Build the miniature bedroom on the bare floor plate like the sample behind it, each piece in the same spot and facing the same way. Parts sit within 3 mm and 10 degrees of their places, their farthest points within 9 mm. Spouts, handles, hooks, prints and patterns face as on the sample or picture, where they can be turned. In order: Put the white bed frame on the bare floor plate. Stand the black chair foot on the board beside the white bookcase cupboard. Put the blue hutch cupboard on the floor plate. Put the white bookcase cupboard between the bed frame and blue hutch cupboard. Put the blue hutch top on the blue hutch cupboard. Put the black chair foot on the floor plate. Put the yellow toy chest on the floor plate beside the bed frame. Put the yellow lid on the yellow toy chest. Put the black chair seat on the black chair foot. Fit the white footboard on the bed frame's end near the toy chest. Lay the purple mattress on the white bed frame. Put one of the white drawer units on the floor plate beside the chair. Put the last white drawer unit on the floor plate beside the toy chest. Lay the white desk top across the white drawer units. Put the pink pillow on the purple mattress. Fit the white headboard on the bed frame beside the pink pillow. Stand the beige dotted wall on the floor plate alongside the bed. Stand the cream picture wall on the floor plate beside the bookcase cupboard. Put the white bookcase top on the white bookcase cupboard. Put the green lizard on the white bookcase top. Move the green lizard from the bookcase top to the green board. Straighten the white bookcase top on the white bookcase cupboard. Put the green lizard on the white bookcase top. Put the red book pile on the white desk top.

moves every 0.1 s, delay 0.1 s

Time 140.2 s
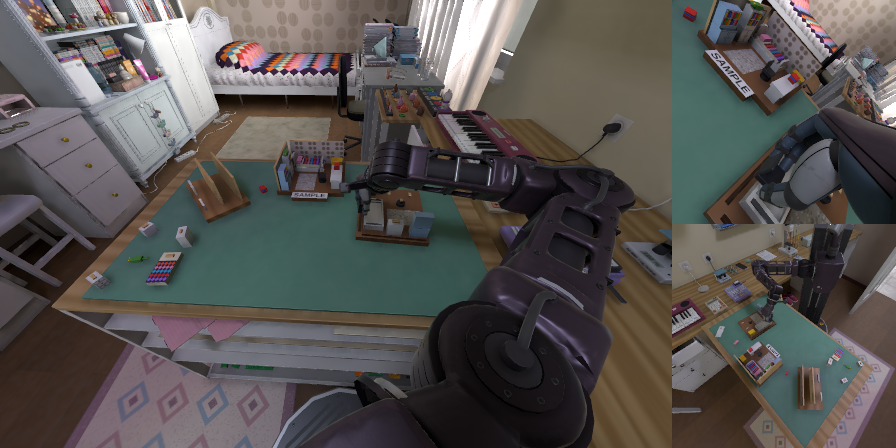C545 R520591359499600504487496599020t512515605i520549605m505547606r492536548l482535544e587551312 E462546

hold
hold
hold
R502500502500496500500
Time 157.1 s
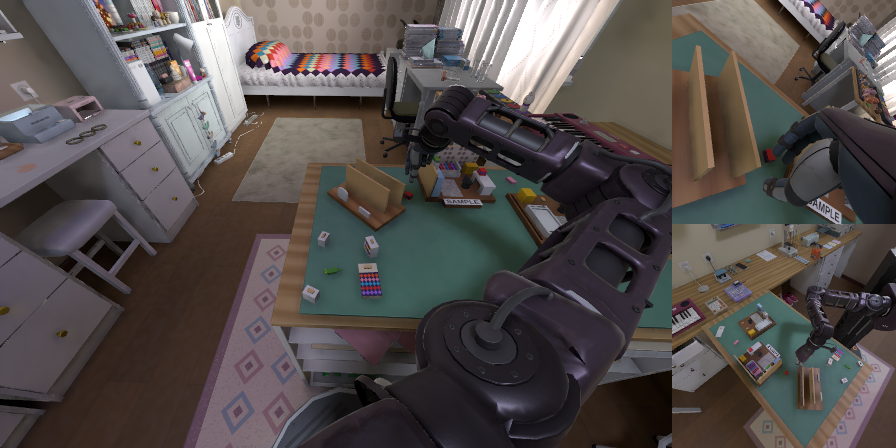C545 R552579374499600495513506599022t512522604i520556605m505557605r492534555l482533550e596547303 E462546

hold
hold
hold
hold
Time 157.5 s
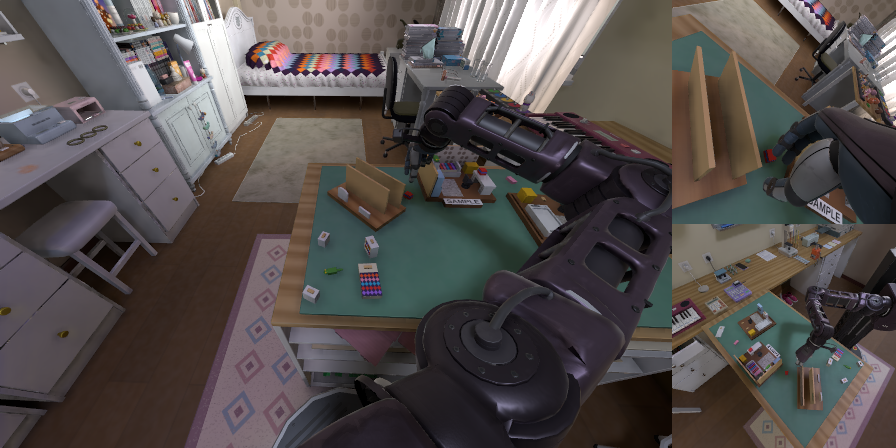C545 R551579374499600495513505599022t512522604i520556605m505557605r492534555l482533550e594547304 E462546

R497501499500496499500
R495502499500491499500
R493503498500487498500
R492503498501484498500
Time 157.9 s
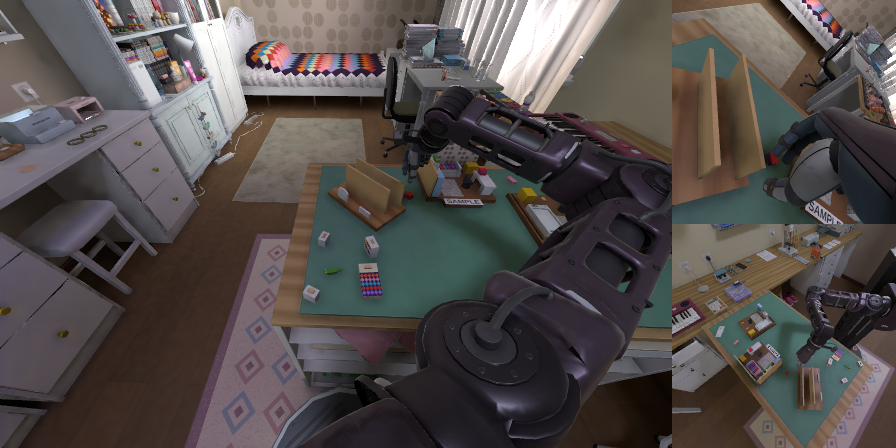C545 R550579374501600495505505600022t512522604i520556605m505557605r492534555l482533550e594547304 E462546

R491504498501482498500
R492504498501482497500
R491504497501482497500
R491503497501482498500
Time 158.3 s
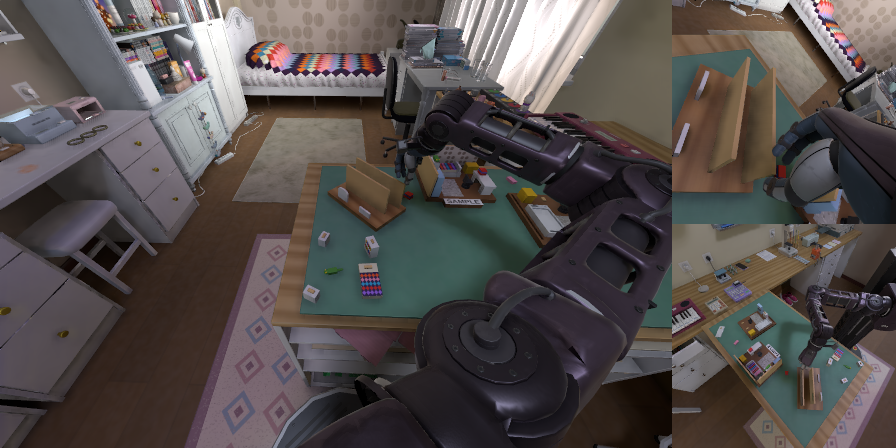C545 R547581373506600497479504598022t512522604i520556605m505557605r492534555l482533550e595546303 E462546

R491503498501482498500
R491503498501482498500
R491504497501482498500
R491504497502482498500
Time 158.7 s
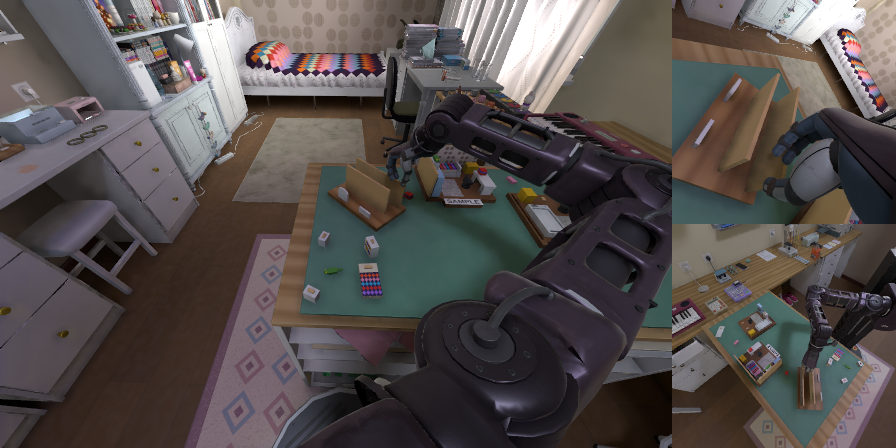C545 R543582372510599501450504587022t512522604i520556605m505557605r492534555l482533550e595546303 E462546

R492503497502482498500
R492503497502482499500
R491504498502482499500
R491504498502482499500
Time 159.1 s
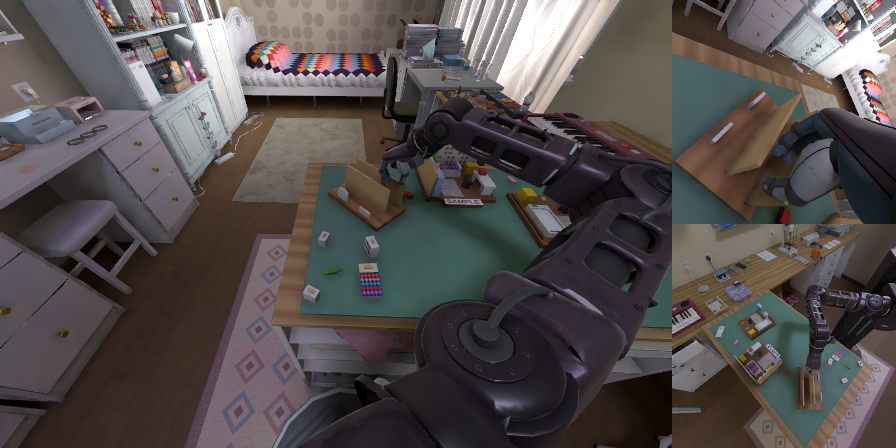C545 R540583372512599507432503573022t512522604i520556605m505557605r492534555l482533550e595546303 E462546

R491504497502481498500
R491503497502482499500
R491503497502482499500
R492504497503482499500
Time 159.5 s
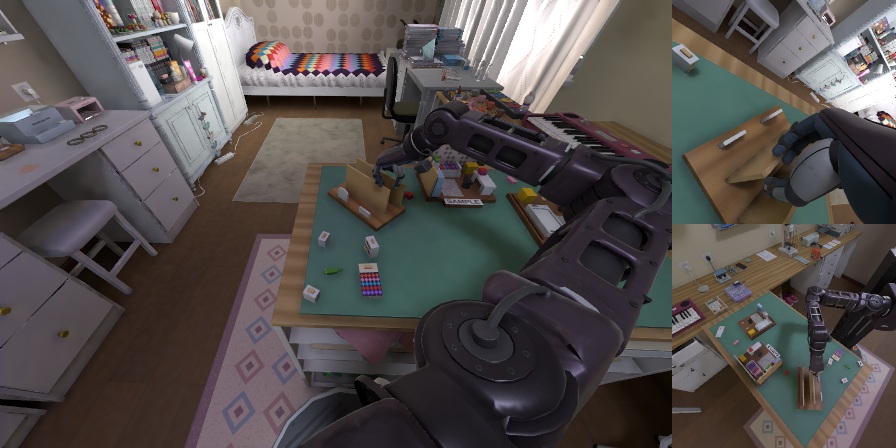C545 R536584371511599513415503552022t512522604i520556605m505557605r492534555l482533550e594547304 E462546

R492504497503482499500
R492504497503482500500
R492504498502481500500
R492504498502481500500
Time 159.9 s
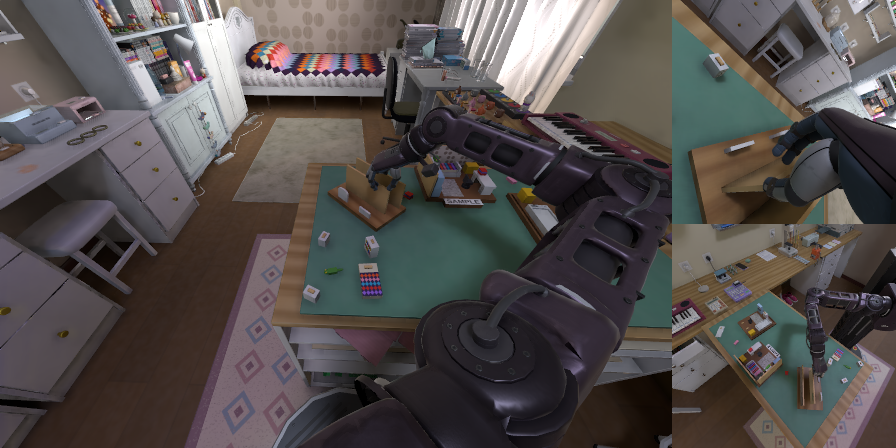C545 R533585370507598520403502523023t513521604i520556605m505557605r492534555l482533550e593548306 E462546

R492505498503482500500t500502500
R491507499503482500500
R491509499502482501500t499506500
R491511500502481501500t499508499
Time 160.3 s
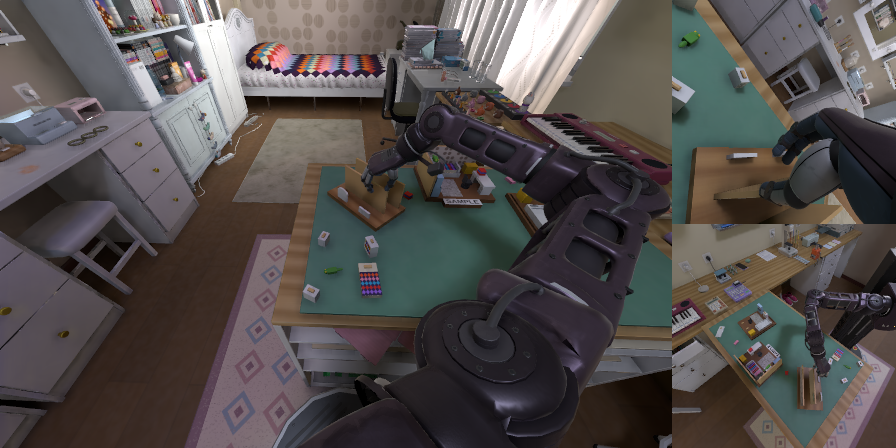C545 R530585370502597525400502500027t513516605i520556605m505557605r492534555l482533550e591549309 E462546

R492512501502481501500t500508499
R492511501502481502500t501504499
R493505498502482502500t501500500
R493505496503482501500t500498500
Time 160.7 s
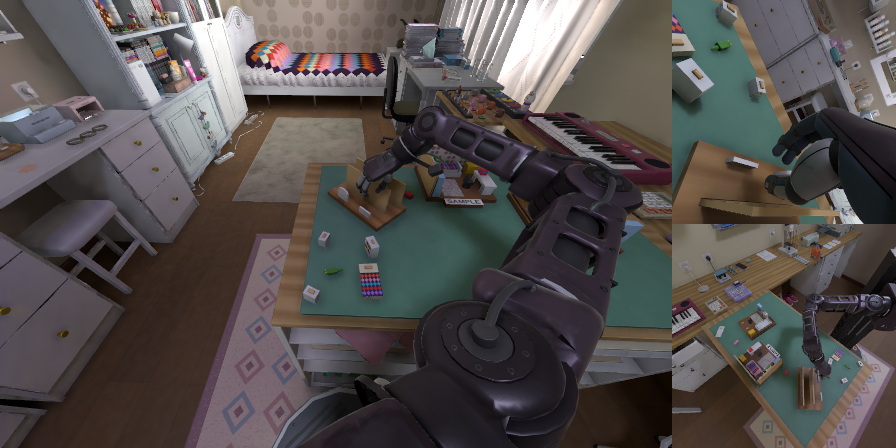C545 R526589369492596527405501470019t512524604i520556605m505557605r492534555l482533550e588552312 E462546

R494506497503482501500
R495507498502482502500
R496507499502483502500
R496507499502485501500
